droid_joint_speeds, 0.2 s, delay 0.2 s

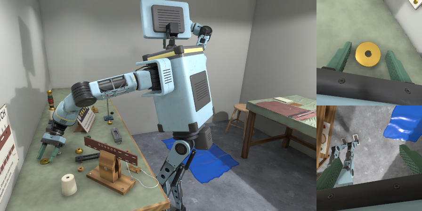R joints 20 131 20 96 135 -105 18, 326 -426 543, 0 0 -100, 0 -100 0, 110. L joints 93 59 -120 71 57 -77 -44, 416 647 20, -19 68 -70, 97 26 -1, 66. Torso joints 482. Base. Camera -532 1085 625, 50 -80 -33, -84 -54 2

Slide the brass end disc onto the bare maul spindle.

[0.00, 0.00, 0.00, 0.00, 0.00, 0.00, 0.00, 0.00, 0.00, 0.00, 0.00, 0.00, 0.00, 0.00, 0.00, 0.67, 0.000, 0.000, 0.000, 0.00]
